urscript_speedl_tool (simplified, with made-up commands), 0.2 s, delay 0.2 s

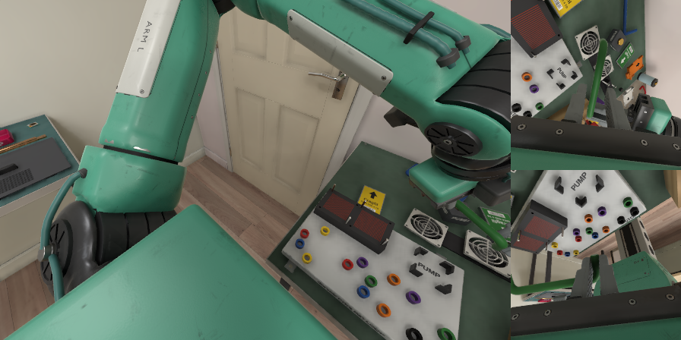R 377 280 120, -59 79 -14, 22 0 -98, 11. L 319 238 178, 60 79 14, 77 -61 17, 26. Base. Camera 475, 0 71 70, 100 0 0

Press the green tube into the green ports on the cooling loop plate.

right: speedl(in_tool([0.000, 0.000, 0.000, 0.00, 0.00, 0.00]), a=5)
right: rq_move(255)
left: speedl(in_tool([0.004, 0.001, 0.067, 0.05, -0.01, -0.01]), a=5)
left: rq_move(194)
set_base([0.000, 0.000, 0.00])
